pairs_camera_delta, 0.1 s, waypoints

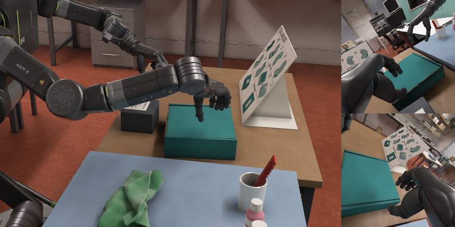R 105 -7 1261, 6 76 64, 57 -55 60, 51, tips 15 14 124, 21 80 125, 4 80 126, -12 80 122, -27 82 109. L -48 -106 1437, 25 97 7, -89 20 41, 35, tips 15 -22 125, 24 -71 125, 6 -72 125, -10 -40 66, -21 -39 60. Base. Camera 1468, 3 -90 -43

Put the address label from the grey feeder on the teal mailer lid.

R: position x=+0 y=+0 z=+0 rotation rx=+0.2 ry=+0.5 rz=+0.5 grip=-1 thumb thumb_x=+0 thumb_y=+0 thumb_z=+0 index index_x=+0 index_y=+0 index_z=+0 middle middle_x=+0 middle_y=+0 middle_z=-1 ring ring_x=+0 ring_y=+0 ring_z=+0 little little_x=+0 little_y=+0 little_z=+0 | L: position x=-11 y=-2 z=+6 rotation rx=+0.0 ry=+0.3 rz=-3.4 grip=+2 thumb thumb_x=+0 thumb_y=+1 thumb_z=+0 index index_x=+0 index_y=+0 index_z=+0 middle middle_x=+0 middle_y=+0 middle_z=+0 ring ring_x=+0 ring_y=+0 ring_z=+1 little little_x=+0 little_y=+0 little_z=+0 | base forward=+0 left=+0 turn_left=+0.0
